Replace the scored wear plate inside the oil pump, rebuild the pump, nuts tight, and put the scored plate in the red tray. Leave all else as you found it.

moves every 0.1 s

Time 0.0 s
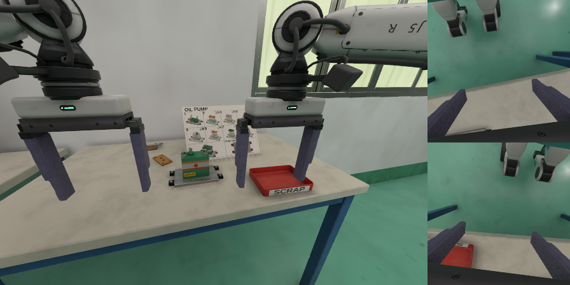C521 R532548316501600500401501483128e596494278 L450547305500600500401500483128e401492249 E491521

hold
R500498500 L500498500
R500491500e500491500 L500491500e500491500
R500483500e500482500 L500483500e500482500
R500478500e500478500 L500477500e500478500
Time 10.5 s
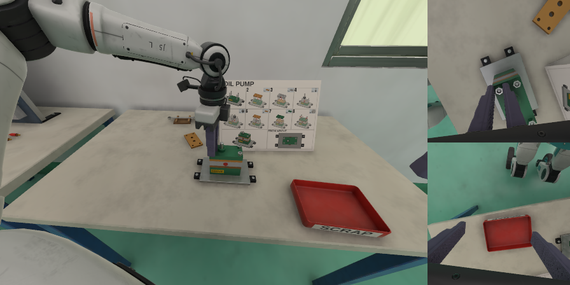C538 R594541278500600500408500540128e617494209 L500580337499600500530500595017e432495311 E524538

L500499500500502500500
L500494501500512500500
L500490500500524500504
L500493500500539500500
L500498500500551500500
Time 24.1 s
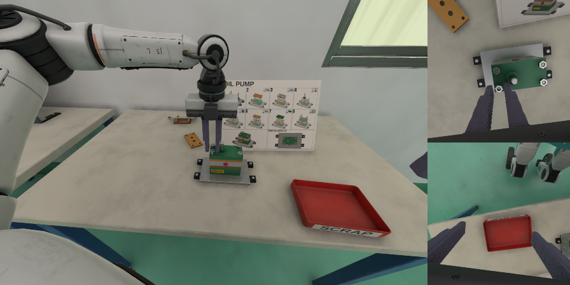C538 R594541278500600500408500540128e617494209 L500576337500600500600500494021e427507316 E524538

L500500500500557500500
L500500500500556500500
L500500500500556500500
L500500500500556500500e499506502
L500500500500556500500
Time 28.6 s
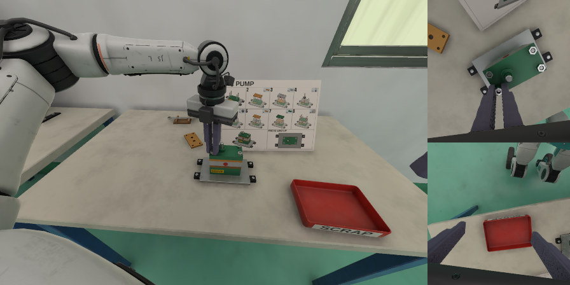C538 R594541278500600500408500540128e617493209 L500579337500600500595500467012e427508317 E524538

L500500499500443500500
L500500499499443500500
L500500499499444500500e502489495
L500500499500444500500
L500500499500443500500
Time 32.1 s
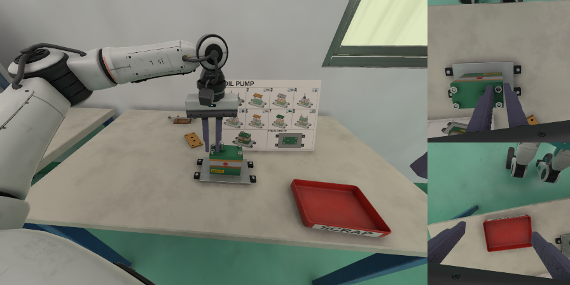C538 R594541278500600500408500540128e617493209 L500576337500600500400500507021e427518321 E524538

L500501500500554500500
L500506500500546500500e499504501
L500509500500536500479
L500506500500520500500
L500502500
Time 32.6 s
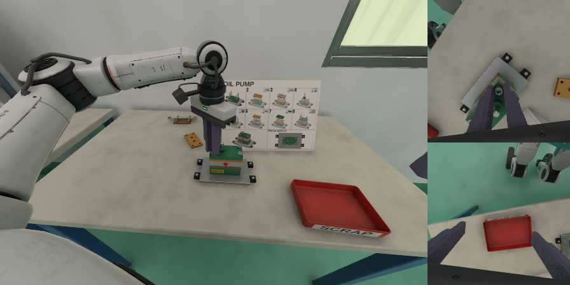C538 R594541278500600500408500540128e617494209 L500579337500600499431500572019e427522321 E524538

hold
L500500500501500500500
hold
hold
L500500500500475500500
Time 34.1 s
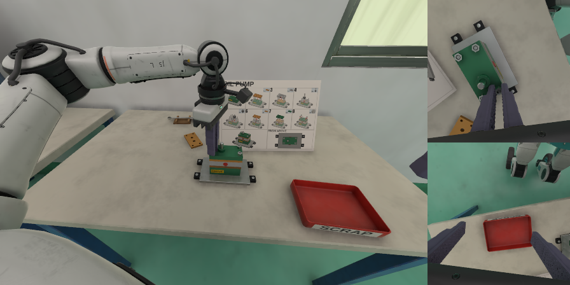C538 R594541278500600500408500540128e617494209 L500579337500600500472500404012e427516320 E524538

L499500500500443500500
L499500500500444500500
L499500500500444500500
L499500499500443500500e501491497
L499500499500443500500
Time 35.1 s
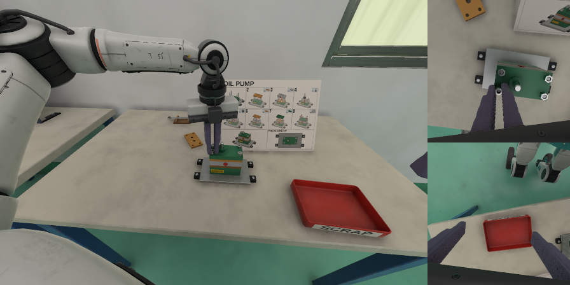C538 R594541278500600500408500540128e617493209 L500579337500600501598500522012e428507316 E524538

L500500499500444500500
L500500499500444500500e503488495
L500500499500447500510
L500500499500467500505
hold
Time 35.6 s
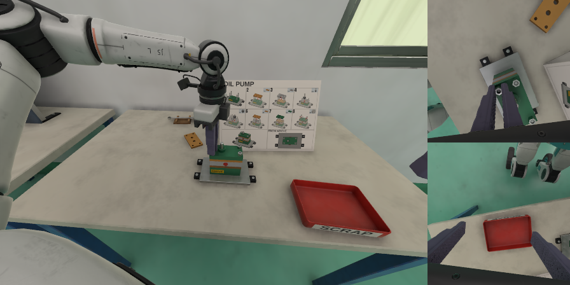C538 R594541278500600500408500540128e617494209 L500579337500600500531500595012e429502314 E524538

hold
hold
L500500501500500500500
L500499501500502500500
L500495500500512500500
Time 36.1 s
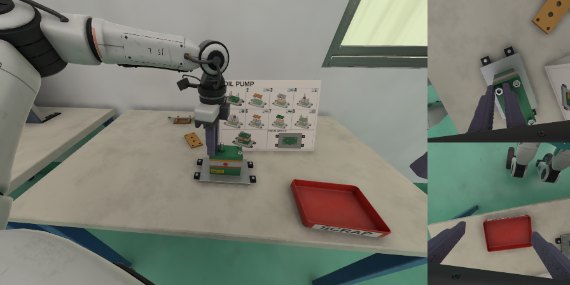C538 R594541278500600500408500540128e617494209 L500579337500600500531500595017e429502314 E524538

L500492500500524500504
L500494500500539500500
L500499500500550500500
L500501500500555500500e498507503
L500500500500556500500
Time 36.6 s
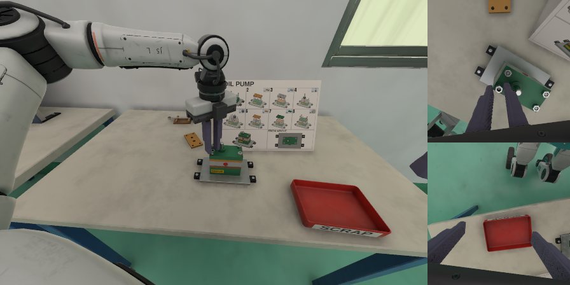C538 R594541278500600500408500540128e617494209 L500576337500600500583500556021e428505316 E524538

L500500500500556500500
L500500500500556500500
L500500500500556500500
L500500500500556500500e499507503
L500500500500557500500
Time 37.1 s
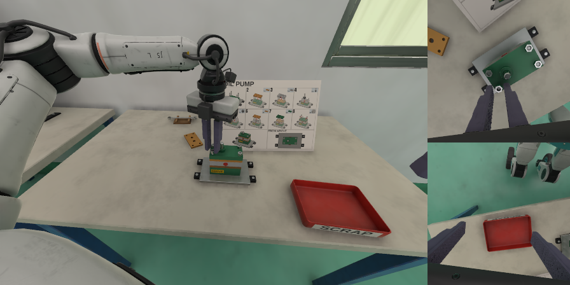C538 R594541278500600500408500540128e617494209 L500576337500600500582500443021e427510318 E524538

L500500500500557500500
L500501500500556500500
L500500500500556500500e500504501
L500500500500556500500
L500500500500556500500
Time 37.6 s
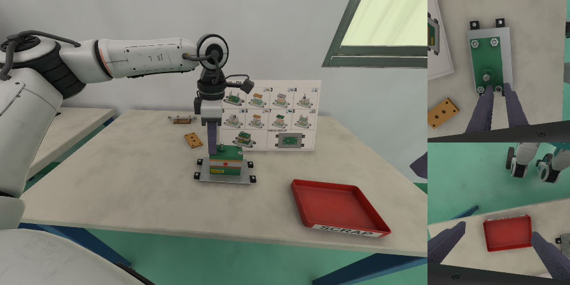C538 R594541278500600500408500540128e617494209 L500576337500600500488500401021e427514319 E524538

L500500500500556500500
L500500500500556500500
L500500500500556500500e500503501
L500500500500556500500
L500500500500556500500
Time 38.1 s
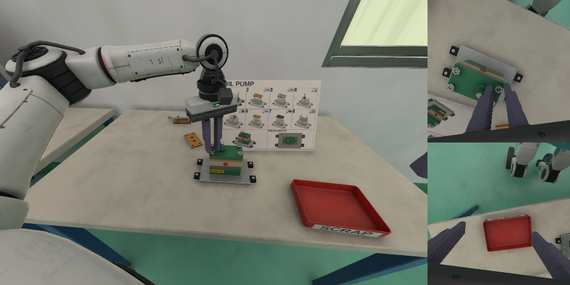C538 R594541278500600500408500540128e617494209 L500576337500600500407500464021e427518320 E524538

L500501500500556500500
L500500500500556500500
L500501500500555501500e501503501
L500504500501547500500
L500507500500536500479
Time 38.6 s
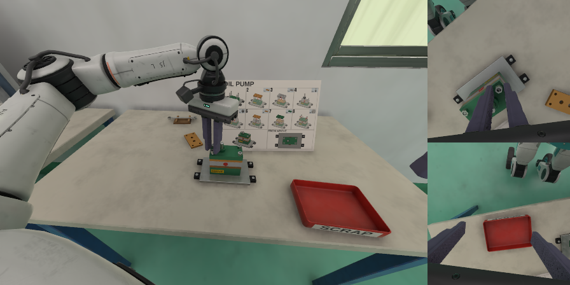C538 R594541278500600500408500540128e617494209 L500577337500600500416500554021e427521321 E524538

L500506500500520500500
hold
L500500500
L500500500500496500500
L500500500500476500500
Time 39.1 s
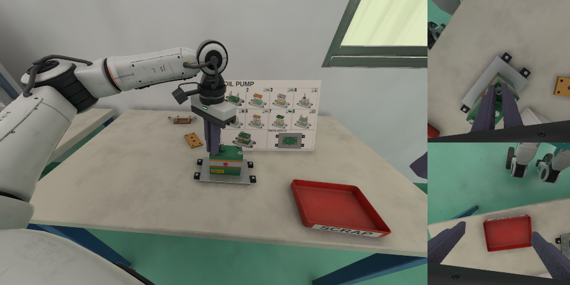C538 R594541278500600500408500540128e617494209 L500579337500600500431500572012e427522322 E524538

L500500500500455500500
L500500500500447500500e500492498
L500500500500446500500
L500500500500445500500
L500500500500445500500
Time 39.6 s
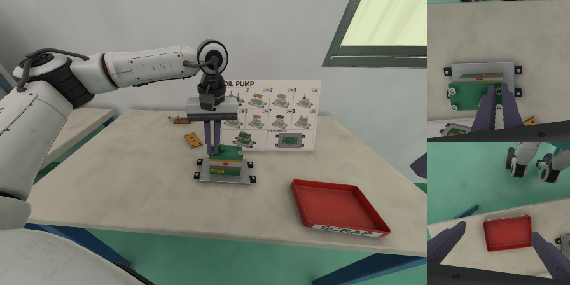C538 R594541278500600500408500540128e617494209 L500578337500600500401500484012e427519321 E524538

L500500500500445500500
L500500500500445500500e499493498
L500500500500445500500
L500500500500445500500
L499500500500445500500e499492497
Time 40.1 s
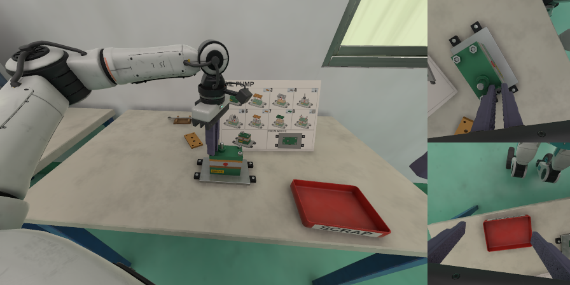C538 R594541278500600500408500540128e617494209 L500579337500600500456500410012e427517320 E524538

L499500500500446499500
L499500500500446500500
L500500500500445500500
L500500500500445500500
L500500500500445500500e500491497
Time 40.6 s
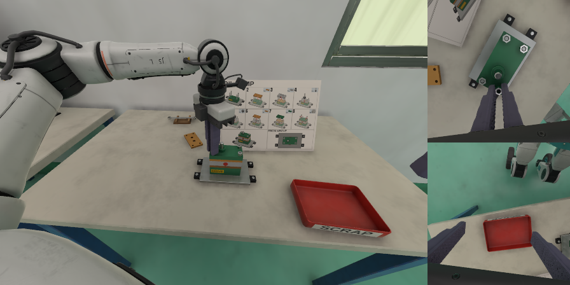C538 R594541278500600500408500540128e617493209 L500578337500600500565500424012e427513319 E524538

L499500499500445500500
L500500499500445500500
L500500499500446500500
L500500499500446500500e501490496
L500500499500445500500
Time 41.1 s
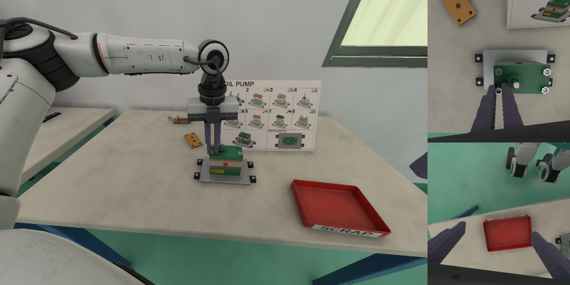C538 R594541278500600500408500540128e617494209 L500578337500600500598500518012e428508317 E524538

L500500499500445500500
L500499499500445500500
L500498499500445500500e502488494
L500497499500446500500
L500496499500449500500
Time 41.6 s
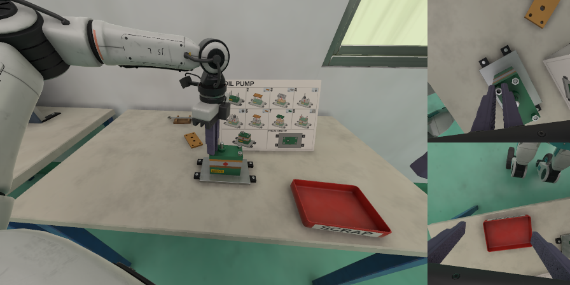C538 R594541278500600500408500540128e617493209 L500578337500600500532500595012e429503315 E524538

L500497500500468500500
hold
hold
hold
L500488500
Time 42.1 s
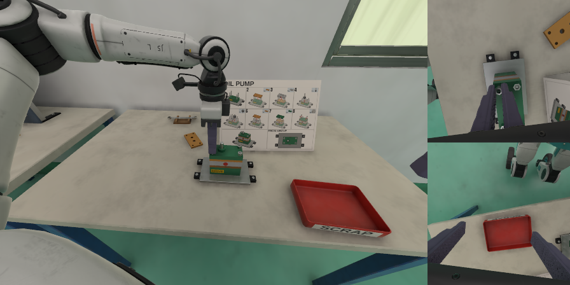C538 R594541278500600500408500540128e617493209 L500577337499600500505500600012e429501314 E524538

L499477500500502500500
L493478500500511500500
L485488501500523500500
L476503501500537500500
L469515502500547500500e471517500
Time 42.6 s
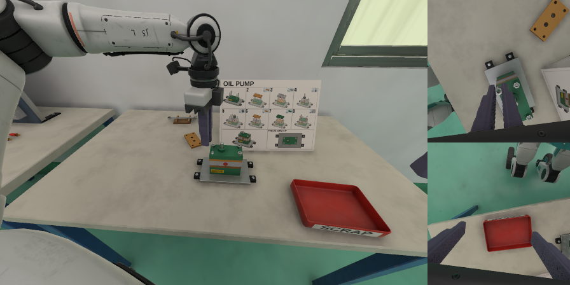C538 R594541278500600500408500540128e617493209 L493570337500600500539500592012e422502313 E524538

L467522502500551500500e468519498
L468523502500553500500
L469524501500553501500
L470525502500553501500
L471526502500553500500
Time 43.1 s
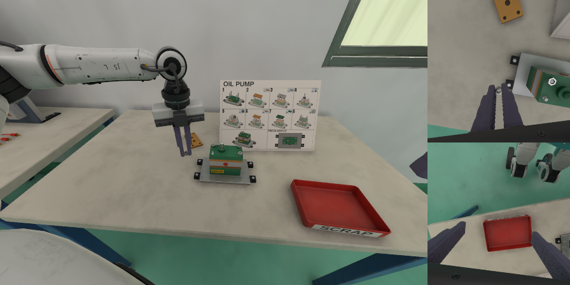C538 R594541278500600500408500540128e617494209 L476583338500600500599500517012e406514311 E524538

L471527501500553500500e475519490
L472527501500553500500e477517489
L473527501500552500500e479518489
L476529501500550500500e482517490
L481529501501546500500e487514492
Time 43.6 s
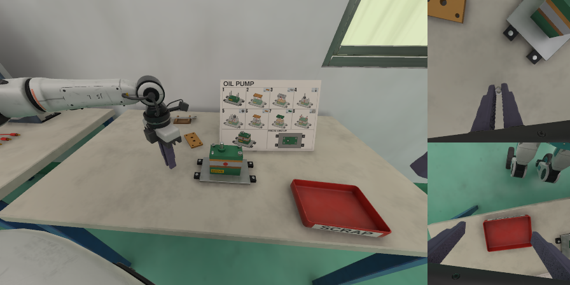C538 R594541278500600500408500540128e617494209 L461598339500600500567499426012e394525305 E524538

L489524501501529501500
L496518501500512500510
L499510500
hold
L501500500500500500500
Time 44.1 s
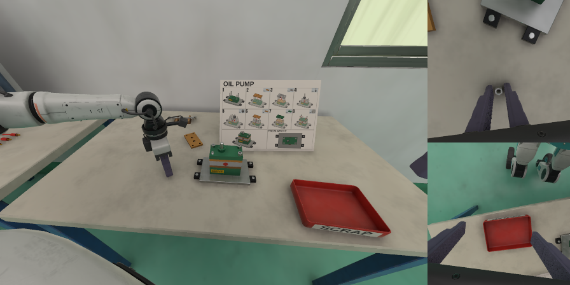C538 R594541278500600500408500540128e617494209 L458607339500600500544500410022e392528304 E524538

hold
hold
L500500500
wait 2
L500488500500502500500
L502476500500507500500
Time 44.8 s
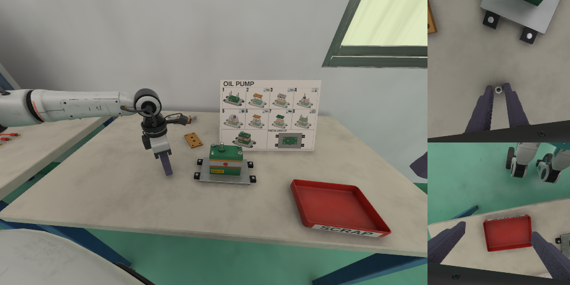C538 R594541278500600500408500540128e617494209 L458603339500600500542500409022e392527304 E524538

L510468501500523500500
L518465502500539500500
L525467502500546500500e520483512
L530470502500547500500e525481514
L533472503500547500500
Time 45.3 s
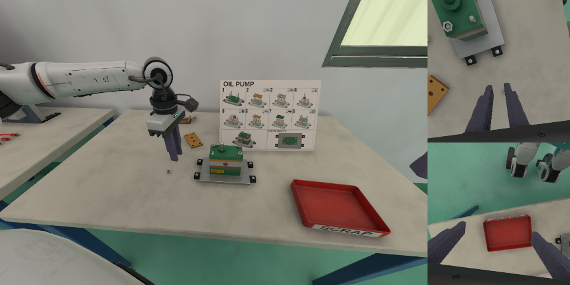C538 R594541278500600500408500540128e617494209 L470585340500600500467500406022e400520309 E524538

L535474503500548500500
L536477503500548500500
L538479503500547500500e535488513
L539480503501547500500e536488511
L539480503501548500500e537492510
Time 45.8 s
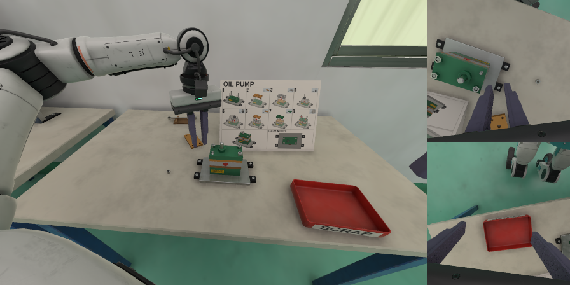C538 R594541278500600500408500540128e617494209 L489574342500600500408500461022e419513317 E524538

L539483503500548500500e538493508
L540485503500548500500
L542488504500548499500
L541493504500547499500
L539500503501545500500
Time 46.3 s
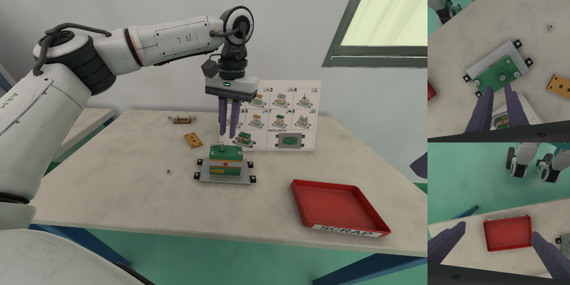C538 R594541278500600500408500540128e617493209 L514566344500600499418500557022e442512320 E524538

L535507503501541500500
L524514502501534499500
L511518502501526499500
L503512501500514499500
L501504500500504500500
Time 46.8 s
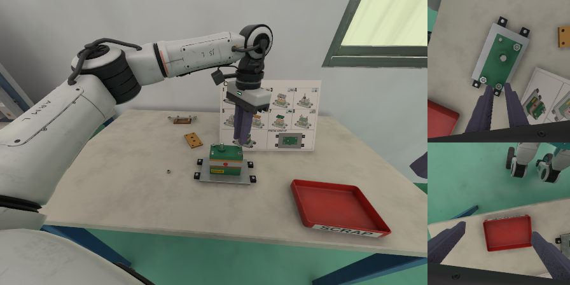C538 R594541278500600500408500540128e617493209 L523572344500600499453501589022e452516322 E524538

Le500496499
hold
hold
hold
hold
L500508500500502500500
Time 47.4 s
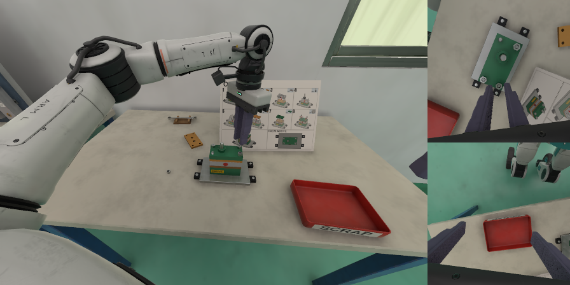C538 R594541278500600500408500540128e617494209 L523573344500600500453500588022e452516321 E524538

L500517500500504500500
L500518501
L500514500500500499478
hold
L500502500500500500500
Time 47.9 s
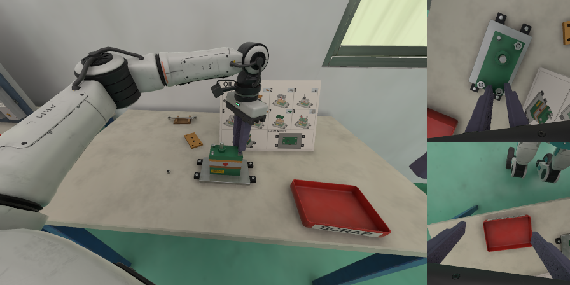C538 R594541278500600500408500540128e617494209 L523580344500600500456500590022e451519323 E524538

hold
L500500500
hold
L500500500500496500500
L500500500500476500500
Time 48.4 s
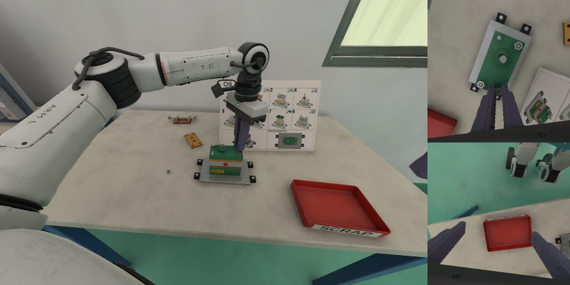C538 R594541278500600500408500540128e617494209 L523580344500600500454500589012e451519322 E524538

L500500500500455500500
L500500500500446500500
L500500501500445500500e501493498
L500500501500445500500
L500500501500445500500
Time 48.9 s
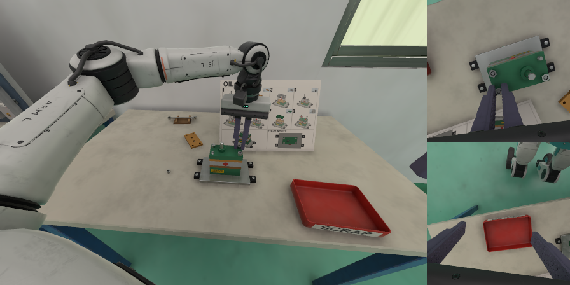C538 R594541278500600500408500540128e617494209 L523580345500600500401500512012e451517322 E524538

L500500501500444500500
L499500501500444500500e501490497
L499500501500445500500
L499500500500445500500
L499500500500444500500
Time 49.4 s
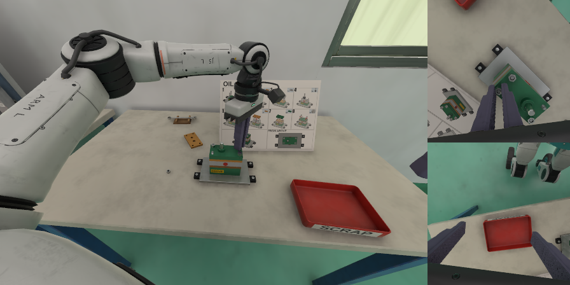C538 R594541278500600500408500540128e617494209 L523580345500600500441500419012e451513320 E524538

L499500500500444500500
L499500500499445500500
L499500500499445500500e502491496
L499500500500444500500
L499500500500444501500
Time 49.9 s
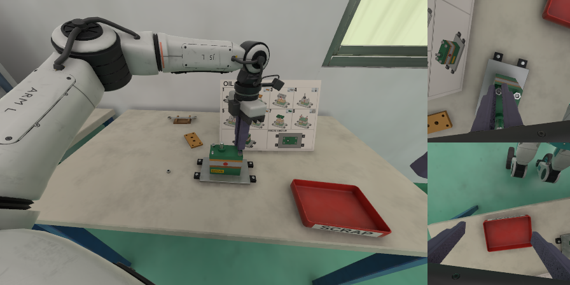C538 R594541278500600500408500540128e617493209 L523579345501600500543500410012e452508319 E524538

L499500500499445500500
L499500500499445500500
L499500500500444500500
L499500499500444500500e504488494
L499500499499445500500
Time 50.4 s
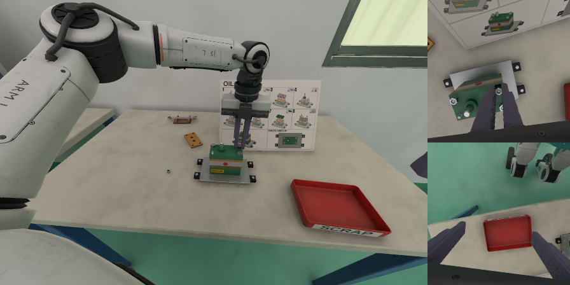C538 R594541278500600500408500540128e617493209 L523579345500600500600500495012e453504316 E524538

L500500499499445500500
L500500499500445500500
L500500499500445500500
L500500499499444500500
L500500500499448500510e502496498
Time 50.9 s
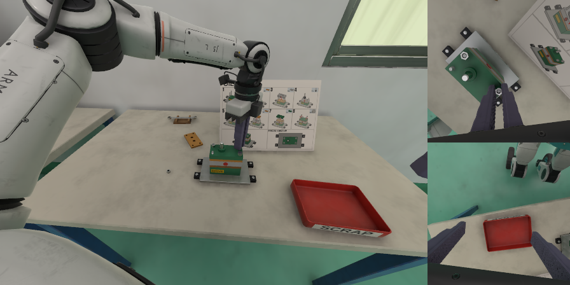C538 R594541278500600500408500540128e617493209 L523579345500600500553500585012e456499313 E524538

L500500500500468500509
hold
hold
hold
hold
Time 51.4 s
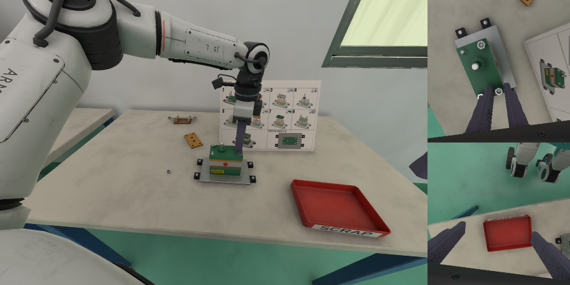C538 R594542278500600500408500540128e617494209 L523580345500600500527500596021e456499313 E524538

L500500500500504500500
L500500500500524500500
L500500500500546500500
L500500500500555500500
L500500500500556500500
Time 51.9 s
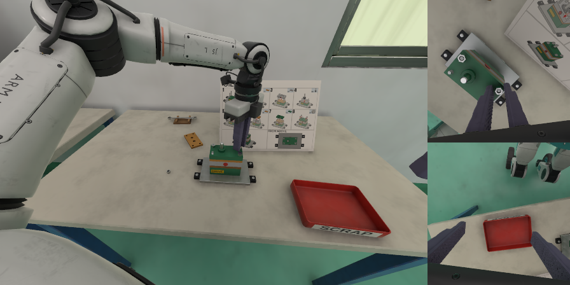C538 R594541278500600500408500540128e617494209 L523580344500600500575500566021e454502315 E524538

L500500500500556500500
L500500500500557500500
L500500501500557500500
L500500501500556500500
L500500500500556500500e498506502
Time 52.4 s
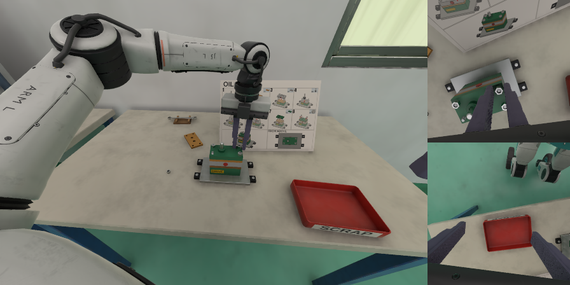C538 R594541278500600500408500540128e617494209 L523580345500600500593500464021e453508318 E524538

L500500500500557500500
L500500500500557500500
L500500500500556499500
L500500500500556499500
L500500500500557500500e499505502
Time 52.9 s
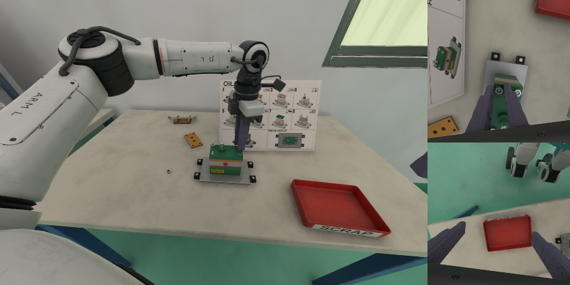C538 R594541278500600500408500540128e617493209 L523579345500600500511500401021e451512320 E524538

L500501499500557500500
L500500500500556500500
L500500500500556500500
L500501500500557500500
L500500500500557500500
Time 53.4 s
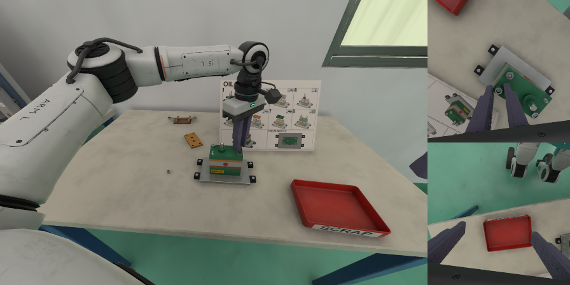C538 R594541278500600500408500540128e617494209 L523580345500600500423500436021e451516322 E524538

L500500500501556500500e501503501
L500500500501556500500
L500500500500557500500
L500500500500557501500
L500500500500552501479
